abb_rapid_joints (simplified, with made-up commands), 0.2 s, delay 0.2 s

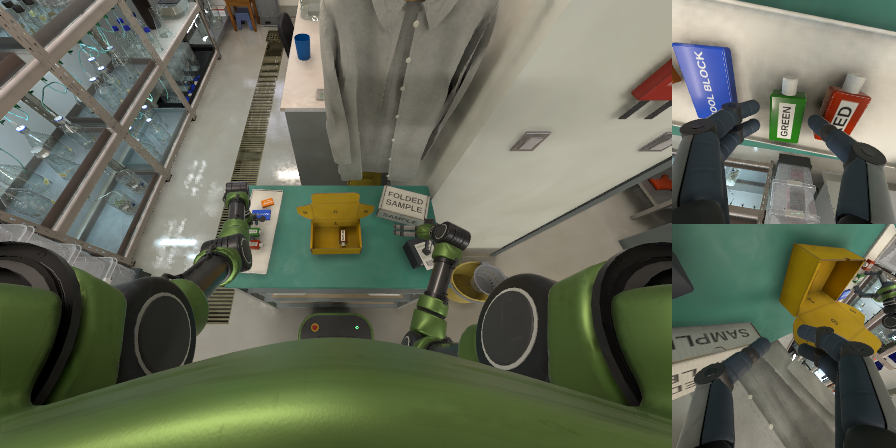R joints 24 -11 109 14 -68 -116, 478 -253 170, 40 65 -65, -34 76 55, 30, tips 0 -24 146, 12 23 147, -12 23 147. L joints 16 28 44 -12 -105 -14, 534 382 40, 9 6 -99, -100 -1 -9, 53, tips 0 36 145, 12 -35 147, -12 -34 146. Torso joints 841. Base. Head 0 63. Camera 97 0 967, 45 0 -89, 0 -100 0
T_ROB_R: MoveAbsJ [23.8,-11.4,108.7,13.7,-68.3,-115.8], v10, fine, tool0;
T_ROB_R: g_MoveTo 29.8;
T_ROB_R: Set_thumb [0.0,-24.1,145.5];
T_ROB_R: Set_index [11.5,23.1,147.0];
T_ROB_R: Set_middle [-11.5,22.6,146.7];
T_ROB_L: MoveAbsJ [16.5,28.2,43.8,-11.8,-105.0,-14.0], v10, fine, tool0;
T_ROB_L: g_MoveTo 53.1;
T_ROB_L: Set_thumb [0.0,35.7,145.2];
T_ROB_L: Set_index [11.5,-34.7,146.7];
T_ROB_L: Set_middle [-11.5,-34.2,146.2];
Set_torso [841.1];
Set_base [0.0,0.0,0.0];
Set_head [0.1,63.1];

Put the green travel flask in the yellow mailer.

T_ROB_R: g_MoveTo 30.0;
T_ROB_R: Set_thumb [0.0,-23.8,145.5];
T_ROB_R: Set_index [11.5,23.2,147.0];
T_ROB_R: Set_middle [-11.5,22.7,146.6];
T_ROB_L: MoveAbsJ [16.6,29.8,39.1,-11.7,-101.8,-13.5], v100, fine, tool0;
T_ROB_L: g_MoveTo 53.4;
T_ROB_L: Set_thumb [0.0,35.1,145.2];
T_ROB_L: Set_index [11.5,-35.1,146.8];
T_ROB_L: Set_middle [-11.5,-34.6,146.3];
